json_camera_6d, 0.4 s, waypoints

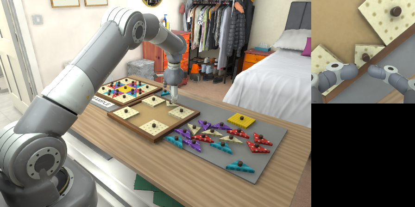R 87 -27 1119, 1 82 58, -4 -57 82, 15, tips 0 -21 158, 30 119 162, 0 18 160, -30 119 162. Base. Camera 533, -1 -90 -44
{"arm": {"position": [0.087, -0.027, 1.119], "rotation": [-0.999, 0.032, -0.031, -0.044, -0.575, 0.817], "gripper": 0.015, "thumb": [0.000, -0.021, 0.158], "index": [0.030, 0.119, 0.162], "middle": [0.000, 0.018, 0.160], "ring": [-0.030, 0.119, 0.162]}, "base": [0.000, 0.000, 0.000]}

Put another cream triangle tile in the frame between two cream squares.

{"arm": {"position": [0.172, 0.016, 1.010], "rotation": [-0.999, 0.029, -0.042, -0.051, -0.573, 0.818], "gripper": 0.016, "thumb": [0.000, -0.021, 0.158], "index": [0.030, 0.125, 0.157], "middle": [0.000, 0.018, 0.160], "ring": [-0.030, 0.125, 0.157]}, "base": [0.000, 0.000, 0.000]}
